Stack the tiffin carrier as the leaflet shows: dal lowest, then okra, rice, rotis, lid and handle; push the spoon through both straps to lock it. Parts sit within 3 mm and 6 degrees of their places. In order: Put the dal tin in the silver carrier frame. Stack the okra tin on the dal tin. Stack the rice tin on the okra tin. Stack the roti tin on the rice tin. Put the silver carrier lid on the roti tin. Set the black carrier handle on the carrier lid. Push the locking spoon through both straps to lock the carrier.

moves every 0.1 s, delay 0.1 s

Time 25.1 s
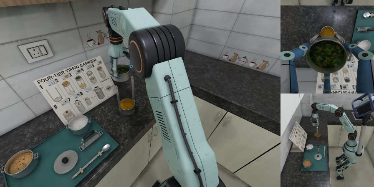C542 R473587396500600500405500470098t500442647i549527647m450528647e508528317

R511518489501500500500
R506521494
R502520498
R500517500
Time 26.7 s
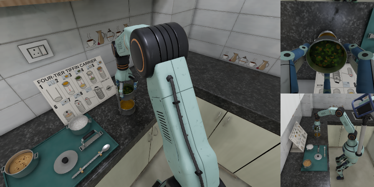C542 R477622392500600501405500469098t500442647i548527647m450528647e508528317

R500540499
R500529500
R500518500
R500511499
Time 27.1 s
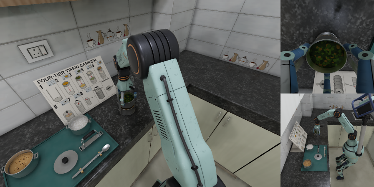C542 R477635392500600501405500469098t500442647i548527647m450528647e506532321

R500508499m529480495
R500504500
hold
hold
R500501500t500512500i486491499m515490499
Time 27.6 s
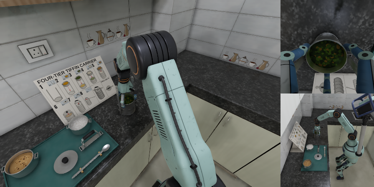C541 R477638392500600501405500469101t500440647i550528647m449528647e505533322

Rt500501500i500500501m500500501
Rt500498500i502501500m498501500
Rt500496500i503502500m497502500
Rt500493500i506504500m494504500
Ri506504500m494504500
Rt500498500m497502500
Ri502501499m500501499
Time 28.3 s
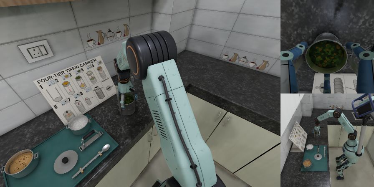C541 R477638392500600501405500469115t500434647i555532647m443532647e505533322

R500496500
R500489500
R500476500
R500461501
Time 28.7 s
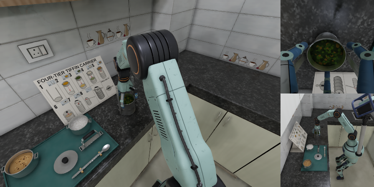C542 R477634392500600501405500469114t500435647i556532647m444532647e506532321

R500448501
R500441500
R500440500
R500442501
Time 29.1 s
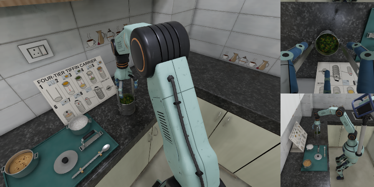C541 R477608392500600501405500469114t500435647i556532646m444533646e509525314

R497450499
R492462496
R481474490499502500500
R467484482500505500500
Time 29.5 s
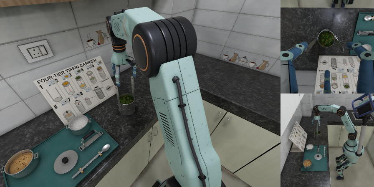C541 R473591389500600501404500470114t500435647i556532646m444533646e509524311

R455493476500508500500
R449500472500510500500
R447509470499510500500
R448519470499510500500
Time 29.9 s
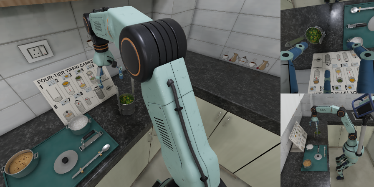C541 R455589380500600501402500482114t500435647i556532646m444533646e504524308

R452528472500511501500
R452535473500511501500
R455537474500510501500
R456541475499510501500
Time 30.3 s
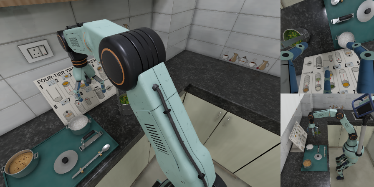C541 R434602368501600501400501498114t500435647i556532646m444533646e495527307

R459543476499511501500
R462545478500511501500
R468546481500508501500
R475548485500505501500
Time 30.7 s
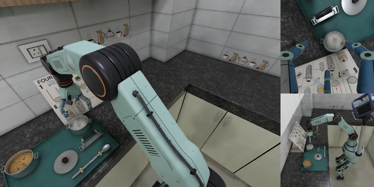C541 R417621358500600500401500514114t500435647i556532646m444533646e484535307

R484541490
R493528496
R498515499
R500506500
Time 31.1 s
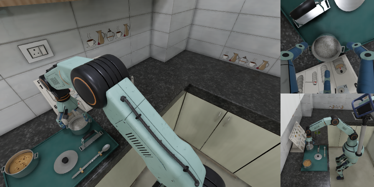C541 R410636354500600500401500517114t500435647i556532646m444533646e476542309

hold
hold
hold
R500505501500501500500
R501512501500502500500
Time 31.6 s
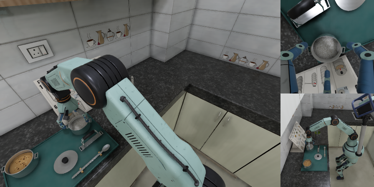C541 R410637355499600500401499517114t500435647i556532646m444533646e476543309

R501519501500502499500
R500522501
R500521500
R501515499
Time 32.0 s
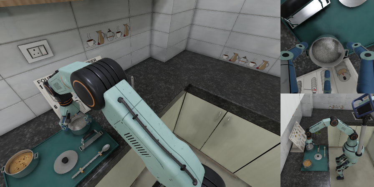C541 R410644355500600500402500519114t500435647i556532646m444533646e474546310

R500508500
hold
hold
hold
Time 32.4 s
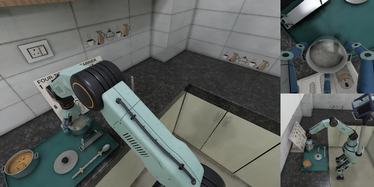C541 R410648355500600500402500519114t500435647i556532646m444533646e473547311

Rt500512500i489494500m511494500
Rt500507500i491495501m508495501
Rt500503499i497498500m503498500
Rt500498500i497498500m504497500
Rt500510500i484491499m517490499
Rt500521500i471484496m529483496
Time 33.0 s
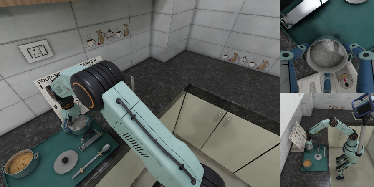C541 R410648355500600500402500519102t500439647i550528647m449529647e474547311

Rt500526498i466481493m534481493
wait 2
R500499500
R500495500
R500487500
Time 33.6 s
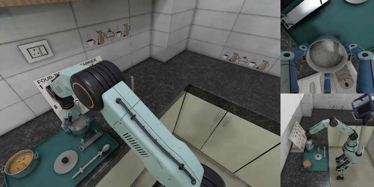C541 R410648355501600500402501519098t500441647i548527647m451528647e473547311

R500474500
R500457500t500523498i468482493m532482494
R503446502
R509440507
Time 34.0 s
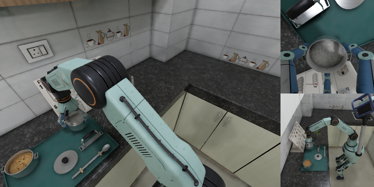C542 R411634355500600500402500519098t500441647i548527647m451528647e476543309

R517440513500497500500i469482494m531482494
R524443517500492500500
R530447520499487500500
R534450523499483500500
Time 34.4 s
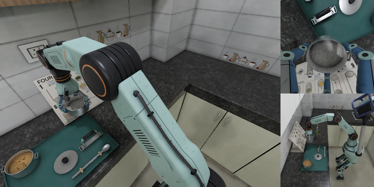C541 R421607362499600500400499508098t500441647i548527647m451528647e487533307

R536455525500482500500
R538459527500482499500
R543465529500482499500
R547473532500484500500
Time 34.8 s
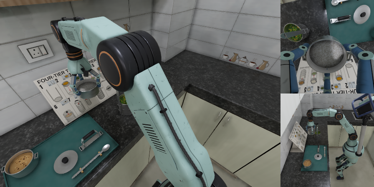C541 R435590371500600500401499484098t500441647i548527647m451528647e493529308

R551482535500488500500
R552490535
R552498534
R548503532
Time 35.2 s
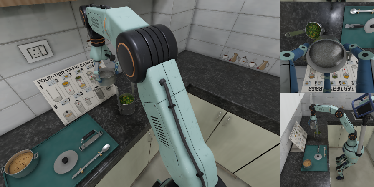C542 R457584386499600500405499470098t500441647i548527647m451528647e502527312

R538506526
R525504517
R514502509
hold
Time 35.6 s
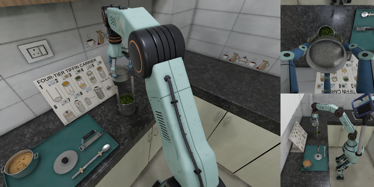C542 R472586396499600500405499470098t500441647i548527647m451528647e507528317

R501500500
hold
hold
hold
R504502496501499499500
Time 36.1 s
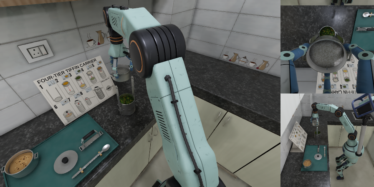C541 R472586396500600500405500470098t500441647i548527647m451528647e508528317

R509506491
R511513489
R510518490
R506521494
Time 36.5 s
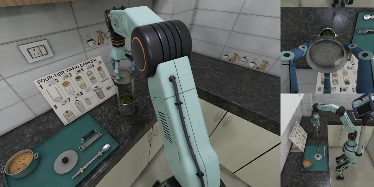C541 R475590393500600501405501469098t500441647i548527647m451528647e509525314

R502519498
R500516500
R499510500
R500505499
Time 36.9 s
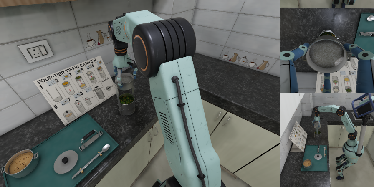C542 R477598392500600501405501469098t500441647i548527647m451528647e510524313

R500501500
hold
hold
R500506500
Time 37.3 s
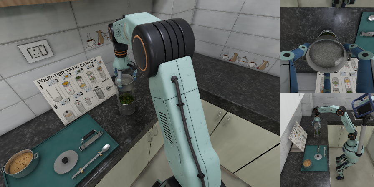C542 R477600392500600501405501469098t500441647i548527647m451528647e510525313

R500515499
R500528499
R500537500
R500540500
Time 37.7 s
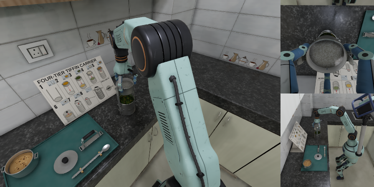C541 R477609392500600501405501469098t500441647i548527647m451528647e509525314

R500537499501499501500
R500525499
R501515499500500500500
R500510500
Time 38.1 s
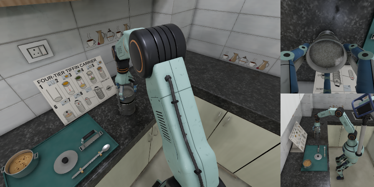C541 R477623392500600501405500469098t500441647i548527647m451528647e507528318

R500508500
R500504500
hold
hold
R500502500t500511500i485491499m516491499
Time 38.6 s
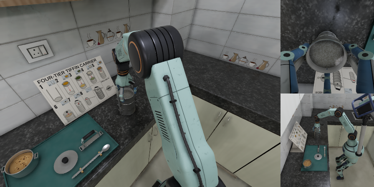C541 R477626392500600501405501469098t500441647i548527647m451528647e507529318

Rt500499500i500500501m500500501
Rt500498500i502501500m498501500
Rt500496500i503502500m497502500
Rt500494500i507504500m494504500
Ri507504500m494504500
Rt500498500i504503500m496502500
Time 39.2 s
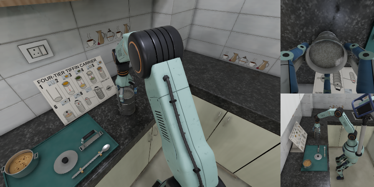C541 R477626392500600501405500469107t500436647i552529647m447530647e507529318

Rt500501500
R500495500
R500488500
R500475500
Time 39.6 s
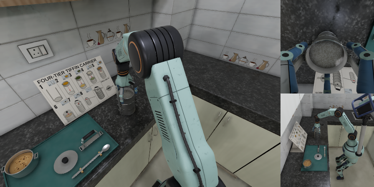C542 R477625392500600501405500469114t500435647i556532647m443532647e507528318

R500459500
R500449501
R500444501
R498447499
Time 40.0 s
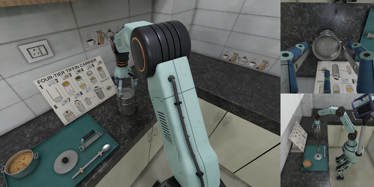C541 R477609392500600501405500469114t500435647i556532647m443532647e509526314

R494460495
R483472488500501500500
R470483478500502500500
R459491468500504500500
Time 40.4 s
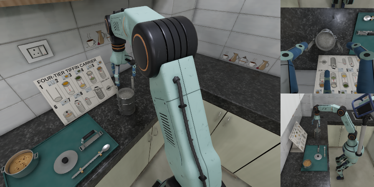C542 R473591389500600502405500469114t500435647i556532647m443532647e509523310

R453498462499504500500
R449503459499504500500
R449509461500505500500
R449513461500505500500
